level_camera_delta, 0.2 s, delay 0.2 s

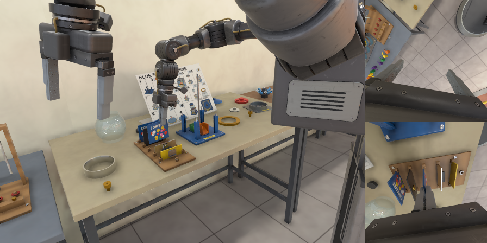R -109 373 937, -17 98 -12, 61 0 -79, 3. L -190 115 404, -21 98 1, 87 19 -45, 110. Base. Camera 497, -2 37 93, 100 7 0

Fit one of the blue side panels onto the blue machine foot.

R502459495500438500497 B500500500
